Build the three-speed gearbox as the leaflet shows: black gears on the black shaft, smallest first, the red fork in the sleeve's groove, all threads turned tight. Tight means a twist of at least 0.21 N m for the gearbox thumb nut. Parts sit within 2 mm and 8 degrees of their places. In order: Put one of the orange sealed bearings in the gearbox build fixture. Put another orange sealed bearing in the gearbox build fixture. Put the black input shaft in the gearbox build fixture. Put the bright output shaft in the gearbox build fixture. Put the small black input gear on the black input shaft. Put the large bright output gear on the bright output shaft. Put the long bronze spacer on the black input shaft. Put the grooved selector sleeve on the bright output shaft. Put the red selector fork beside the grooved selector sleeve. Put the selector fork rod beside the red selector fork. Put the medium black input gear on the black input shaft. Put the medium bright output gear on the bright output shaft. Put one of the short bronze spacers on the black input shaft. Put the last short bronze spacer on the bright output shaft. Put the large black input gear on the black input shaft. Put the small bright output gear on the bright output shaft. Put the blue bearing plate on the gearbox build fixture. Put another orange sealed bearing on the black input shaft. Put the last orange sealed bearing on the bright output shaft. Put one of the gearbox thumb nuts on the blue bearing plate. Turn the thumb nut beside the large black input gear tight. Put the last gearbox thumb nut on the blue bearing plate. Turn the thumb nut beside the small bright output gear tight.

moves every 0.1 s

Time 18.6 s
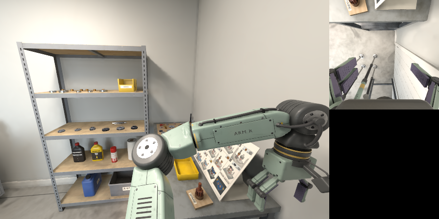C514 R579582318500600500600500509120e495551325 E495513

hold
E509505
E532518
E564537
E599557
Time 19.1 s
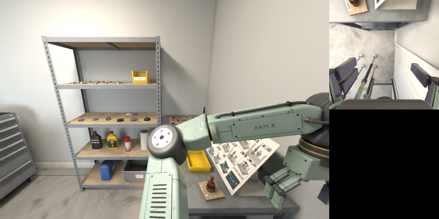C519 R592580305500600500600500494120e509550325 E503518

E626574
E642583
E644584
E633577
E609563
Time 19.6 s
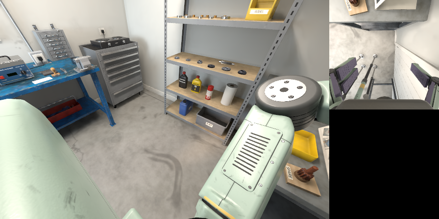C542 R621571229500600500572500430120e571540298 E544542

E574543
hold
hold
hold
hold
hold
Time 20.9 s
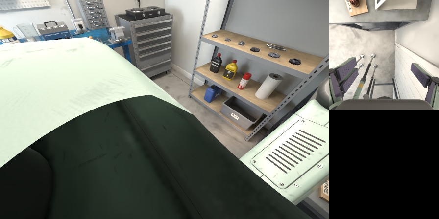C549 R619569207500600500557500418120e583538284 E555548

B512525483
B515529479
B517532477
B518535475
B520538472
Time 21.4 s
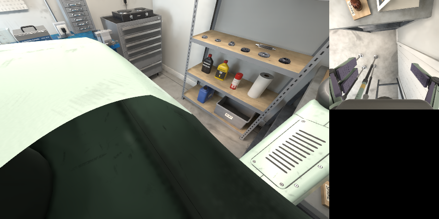C549 R619569207500600500557500418120e583538283 E555548

B521541470
B522543469
B523544468
B523544468
B523544468
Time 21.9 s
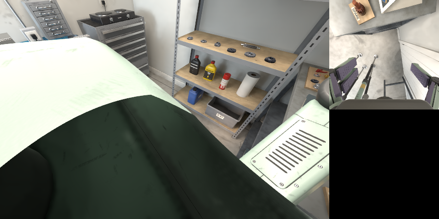C549 R619569207500600500557500418120e583538283 E555548

B523544468
B522543469
B521541470
B521540471
B519537473
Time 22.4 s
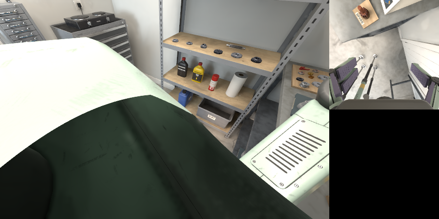C549 R619568207500600500557500418120e583538283 E555548

B517533476
B515529479
B513525482
B511521485
B508517488
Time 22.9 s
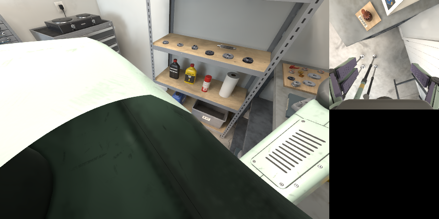C549 R619568207500600500557500418120e583538284 E555548

B506512491
B503507495
hold
B499503498
B499508494
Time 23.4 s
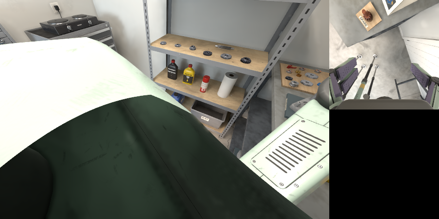C549 R619569207500600500557500418120e583538285 E555548

B498514490
B497519486
B497523483
B496526480
B496530478
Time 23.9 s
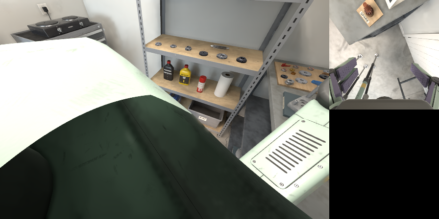C549 R619569207500600500557500418120e584538284 E555548

B495534475
B495537473
B495539471
B494542469
B494543468
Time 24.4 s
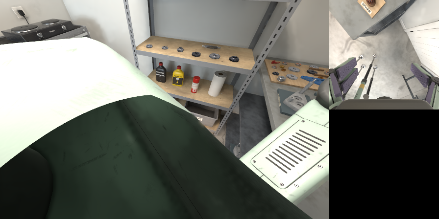C549 R619569207500600500557500418120e584538284 E555548

B494546466
B494546465
B494546466
B494545466
B494544467
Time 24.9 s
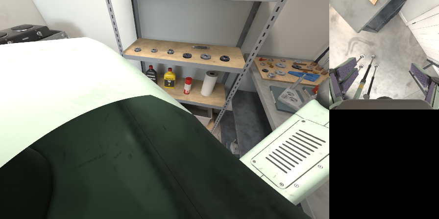C549 R619568207500600500557500418120e584538284 E555548

B494543468
B494542469
B495540471
B495537473
B496533476
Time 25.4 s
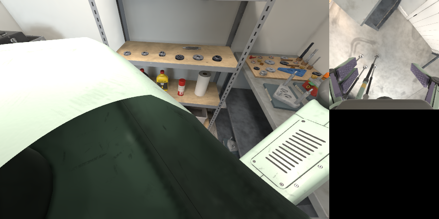C549 R619568207500600500557500418120e584538284 E555548

B496529477
B496526480
B496522484
B497517488
B498512491
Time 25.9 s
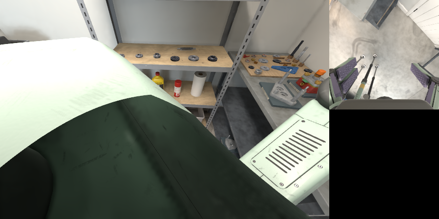C549 R619568207500600500557500418120e584538284 E555548

B499508494
hold
hold
hold
hold
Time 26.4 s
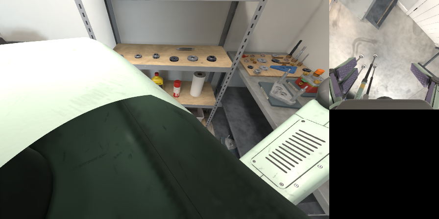C549 R619569207500600500557500418120e583538284 E555548

hold
E498500
E483499
E455496
E420494
E389491
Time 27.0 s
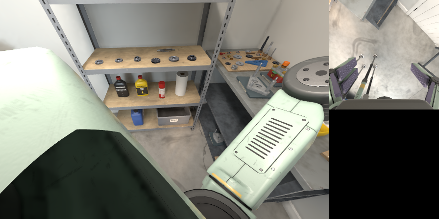C548 R621569230500600500572500431120e571538299 E543547

E369490
E365489
E376490
E402493
E437495
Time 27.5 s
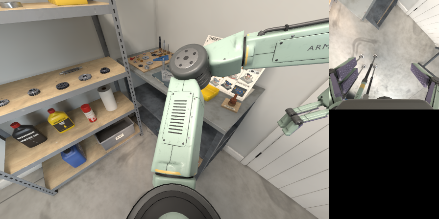C545 R597570300500600500599500487120e516539326 E507544

hold
hold
hold
hold
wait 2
R492498514504501496500
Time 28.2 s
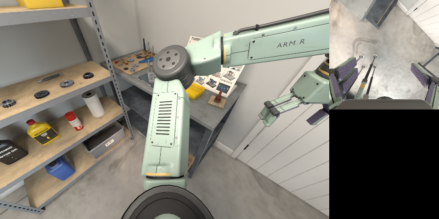C545 R592570307500600500600500494120e509539327 E503544

R484495529507501491500
R476492542510501488500
R474491549513501486500
R473491553515502485500e445516499
R474491553515502486500
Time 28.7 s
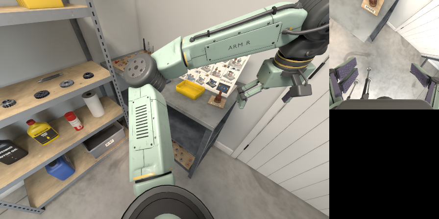C545 R581566328522596518597480489120e486546328 E503544

R474490553515501486500
R475490553515500486500
R475490555516500486500e458528492
R477491554516499487500e464527491
R478491555516499487500e468530491
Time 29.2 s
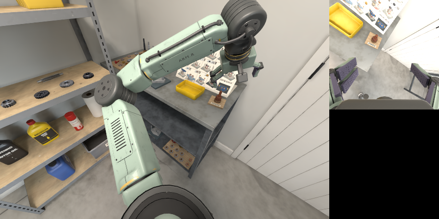C545 R568561357544579542590461480120e464560325 E503544

R478491555516499487500e474532492
R478491557517498487500e476536492
R479491555517497487500e482535493
R480491556516497487500e486535494
R481491557516496487500
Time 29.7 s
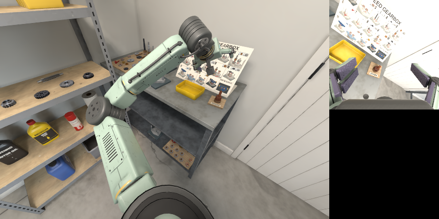C545 R557556385558552563580448470120e453577322 E503544

R482491558517496488500
R483492557517495488500e501532499
R483491558516494487500e506531501
R483491557516494487500e511531503
R485491557516494487500e517528506
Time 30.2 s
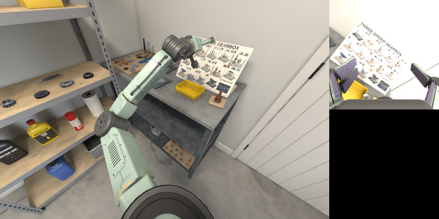C545 R547551415559519578571442460120e454593322 E503544

R486492557515493487500e521524508
R487492559515492487500e527520511
R487492559515491487500e533518513
R488493558514490486500e541517515
R488494558513489486500
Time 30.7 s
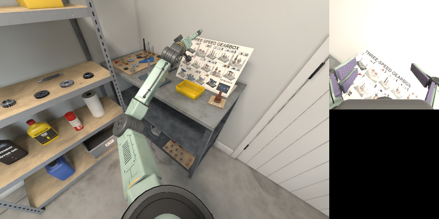C545 R539546445548485586564438454120e468602327 E503544

R489494555511488486500
R490495553510487485500
R492498546506487485500
R493500540503487486500
R496502528500488487500
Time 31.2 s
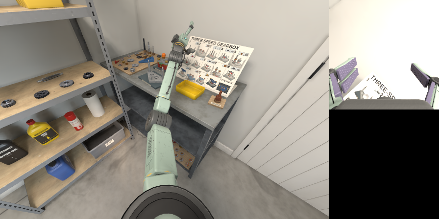C545 R532543471523463590558431457120e499601334 E503544

R499504517497489488500
R499506511495490489500
R499506504492490490500e555488493
R498506497489489489500e558487490
R497509489486489488500
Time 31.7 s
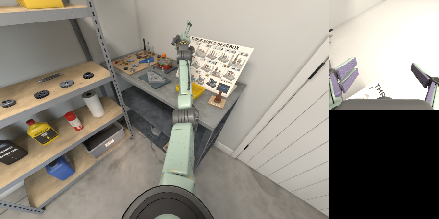C545 R529546475500470596552418475120e527596332 E503544

R496511484484490489500
R495512478483491489500
R493510473482491490500
R494510470481492491500
R493510468481493491500
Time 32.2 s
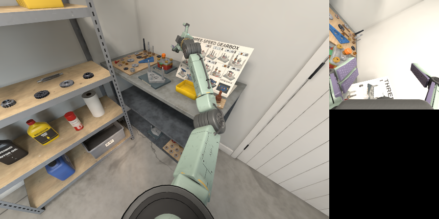C545 R525551464482501598539408508120e547592324 E503544

R493510466481494491500
R493510464481494491500
R492510461480495491500e519483488
R491511458480496491500e518478490
R490512457480496492500
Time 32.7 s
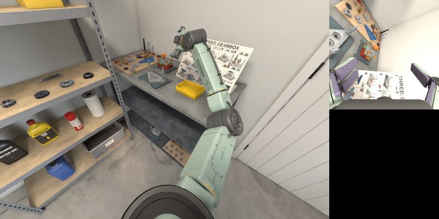C545 R519557445475536590525412542120e557586319 E503544

R489512456480496492500
R486512453480497492500
R485512450479498491500
R483513449479498492500
R482514448479498492500e502480498
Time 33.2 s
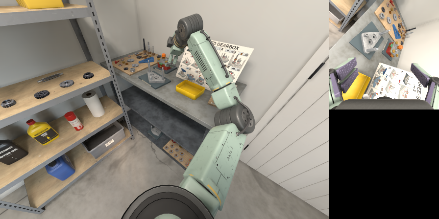C545 R510564421477567571512430570120e560578316 E503544

R480515446479499492500e500479499
R479514447480499492500
R476514447479499492500e492480504
R474514448479500492500e494470500
R472513449479500492500e494457496
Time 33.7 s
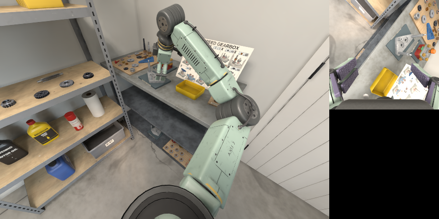C545 R496572394485589543504457590120e559568316 E503544

R472513450479501493500e492452494
R471513451479501493500e486457497
R469514454479502493500e480464501
R471512460481502493500e476475507
R476509469484502494500e478488510
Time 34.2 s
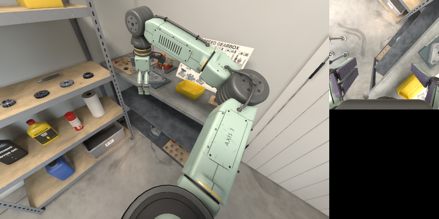C545 R480579371497600509503491600120e551549316 E503544

R485505480490501496500e485496508
R494502492
R499500498499500500500
hold
hold
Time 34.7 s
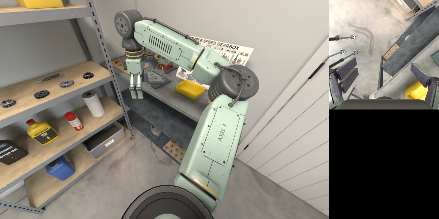C545 R475581366500600500504500600120e547548319 E503544

hold
hold
R501500500
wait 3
B503501500
B509503498
R500500501 B519507496
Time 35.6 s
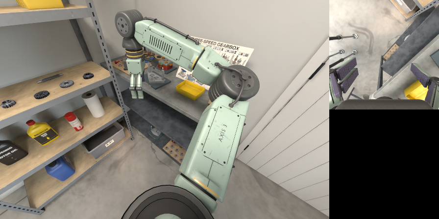C545 R476580366500600501504499600120e547549319 E503544

B529511494
R500501502499500500500 B539515492
B546518491
B553520490
B559522489
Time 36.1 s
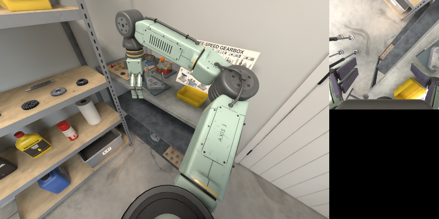C545 R476580366500600500504500600120e547549319 E503544

B563524487
B564525487
B567526486
B567525487
B565524487
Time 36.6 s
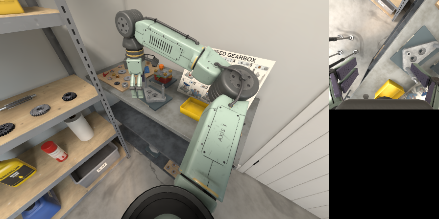C545 R476581366500600500504500600120e547548318 E503544

B561523488
B556521489
B551519490
B544517491
B537514492
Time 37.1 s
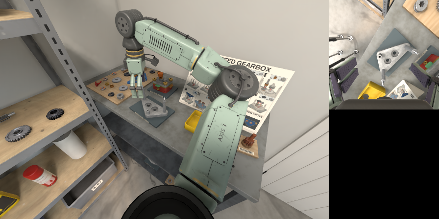C545 R476581366500600500504500600120e547548318 E503544

B527511494
B517507497
B507503499
B503503500
B506507499
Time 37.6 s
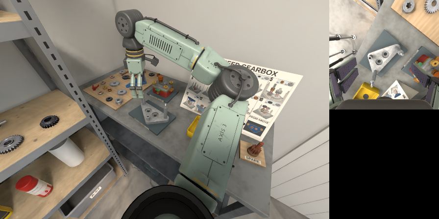C545 R476580366500600500504500600120e547549319 E503544

B511513499
B517519498
B521525498
B526530498
B529535498
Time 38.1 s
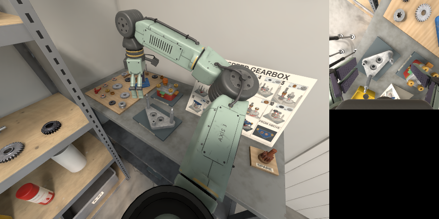C545 R476580366500600500504500600120e547549319 E503544

B533538497
B534540496
B536542497
B537544497
B538544497
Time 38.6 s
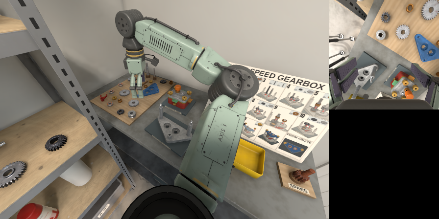C545 R476580366500600500504500600120e547548319 E503544

B537544496
B536542496
B534540497
B532537497
B528533498
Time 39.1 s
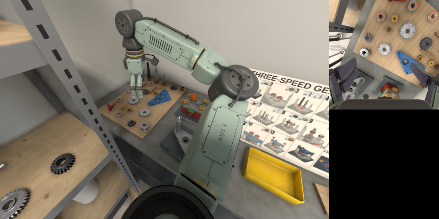C545 R476581366500600500504500600120e547548318 E503544

B524529498
B521525498
B516519498
B511513499
B506508499
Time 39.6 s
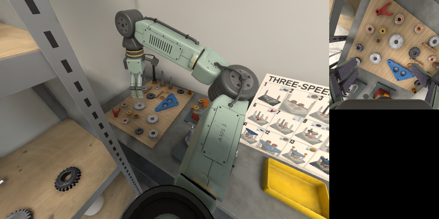C545 R476581366500600500504500600120e547548318 E503544

hold
hold
hold
R494503503500500500460
R486506507500500500460
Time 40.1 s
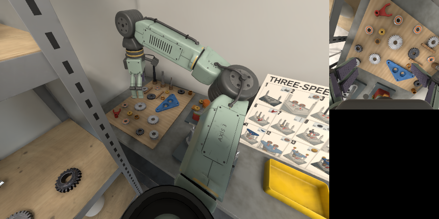C545 R475581366500600500504500600119e546549319 E503544

R473511514500500500460
R463515518500500500460
R457519521500500500460e461505519
R456522522501500500460e459506518
R459527521501500500460e462511516
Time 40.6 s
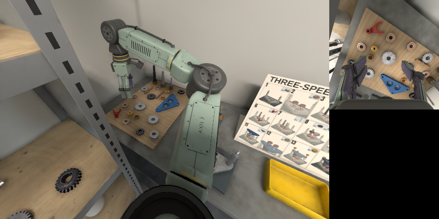C545 R457589376501600499504501600080e530552328 E503544

R465533518501500501465e470515513
R475536513
R486534507
R494525503
R499516501
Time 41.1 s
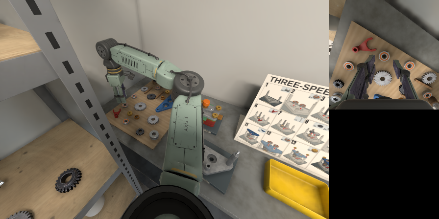C545 R446605381500600500504500600045e520560333 E503544

R500508500
hold
hold
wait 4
R499500500
hold
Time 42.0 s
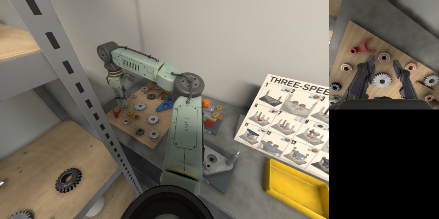C545 R446607381500600500504500600045e521561333 E503544

hold
hold
R500503500500494500500
R500507500500488500500
R500509500500485500500e500502501
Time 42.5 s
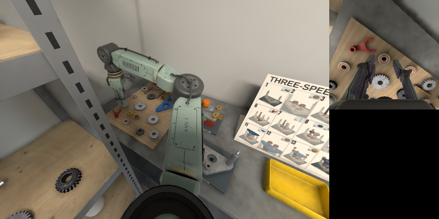C545 R446609381500600500493500600045e521562333 E503544

R501510500500484500500
R500511500500487500500
R500513500500491500500
R499512500500495500500
R500509500
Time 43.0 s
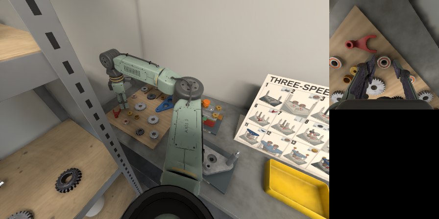C545 R446615381500600500476500597045e522565334 E503544

hold
hold
R500500500500500500480
hold
hold
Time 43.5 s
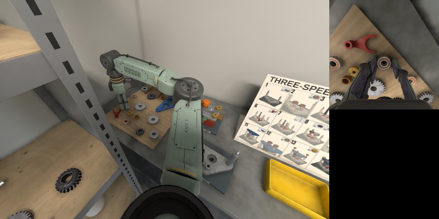C545 R446615381500600500476500597035e522565334 E503544

hold
hold
hold
hold
hold
R500492500
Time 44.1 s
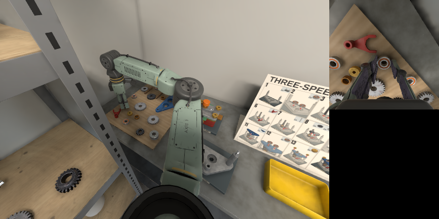C545 R446615381500600500476500597033e522565334 E503544

R501481499
R507466494500501500500e505481495
R515457488e512476492
R527461479500501499500e526479488
R536471472e537486485
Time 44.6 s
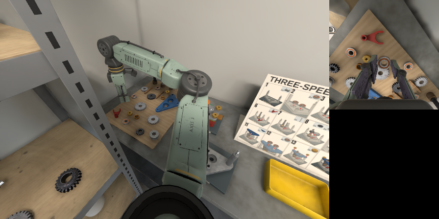C545 R451599377500600501477499597033e527557330 E503544

R543480467499502500500e547490480
R546485465
R546487465499502500500
R545488465e544497473
R545488465499502499500e542492468
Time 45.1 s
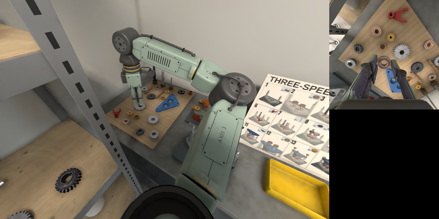C545 R474591359500600501480499598033e551554318 E503544

R546487464e542483459
R547487463499502500500e541485455
R545487464e537494457
R546487464498502500500e536502458
R545488465e531495452
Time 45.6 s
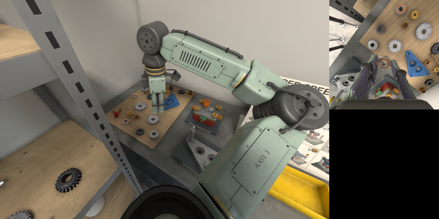C545 R497584340500600501483499599033e572550296 E503544

R546487465499502499500e529490444
R546487464e527497444
R545487465499502500500e523499442
R546488465e519498438
R546489464499502500500e513495433
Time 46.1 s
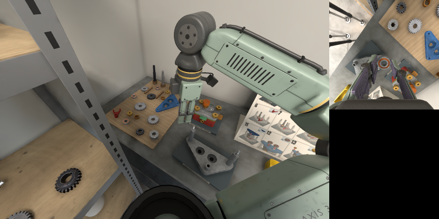C545 R521578322500600500486500599033e585547266 E503544

R545493465e509498433
R538509470e504499436
R528526478499501500500e503508451
R516543488499502500500e505518470
R506553496e502511479
